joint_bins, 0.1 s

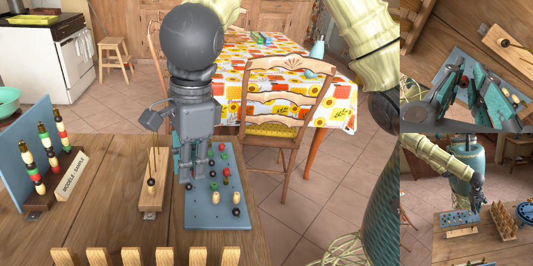R joints 147 29 42 121 -49 -61 44, 588 -91 120, 0 0 -100, 27 -96 0, 17. Torso joints 466. Camera 613 266 427, -10 -84 -54, -100 9 4

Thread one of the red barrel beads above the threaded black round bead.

129 129 125 120 132 124 131 25 129
